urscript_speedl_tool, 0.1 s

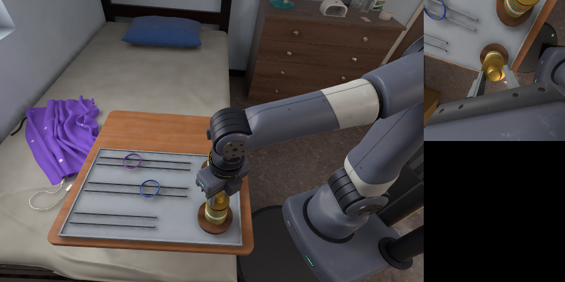R 52 505 284, 0 100 2, 81 -1 59, 41. Base. Camera 644, 5 74 68, 100 -7 0

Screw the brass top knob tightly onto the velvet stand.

speedl(in_tool([-0.001, 0.004, 0.003, 0.03, 0.02, -2.10]), a=5)
rq_move(159)
set_base([0.000, 0.000, 0.00])
